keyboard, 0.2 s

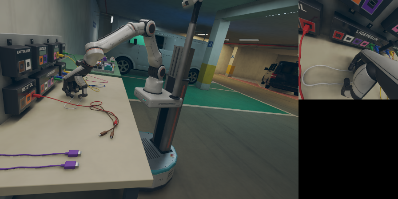R -361 356 862, 18 98 -6, -94 19 28, 19, tips 24 38 155, 24 95 156, 9 61 106, -14 57 94, -30 56 85. Base. Camera 1210, 6 31 95, 98 -18 0

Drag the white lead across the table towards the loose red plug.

> d16 s6
